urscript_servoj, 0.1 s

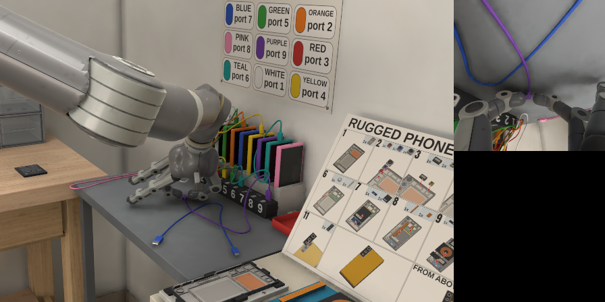R joints 73 111 78 93 104 -65 82, 641 -96 11, 27 40 -87, -70 70 11, 12, tips 0 -19 158, 30 124 157, 0 17 160, -30 122 159. Torso joints 916. Base. Camera -263 -810 473, 80 53 -29, 56 -83 4
servoj([1.2763, 1.9312, 1.3553, 1.6260, 1.8178, -1.1394, 1.4256])
rq_move(235)
set_thumb([0.000, -0.019, 0.158])
set_index([0.030, 0.124, 0.157])
set_middle([0.000, 0.017, 0.160])
set_ring([-0.030, 0.122, 0.159])
set_torso([0.916])
set_base([0.000, 0.000, 0.0000])

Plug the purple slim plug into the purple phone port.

servoj([1.2747, 1.9286, 1.3493, 1.6225, 1.8174, -1.1300, 1.4195])
set_index([0.030, 0.125, 0.157])
set_ring([-0.030, 0.126, 0.156])
set_base([0.000, 0.000, -0.0002])
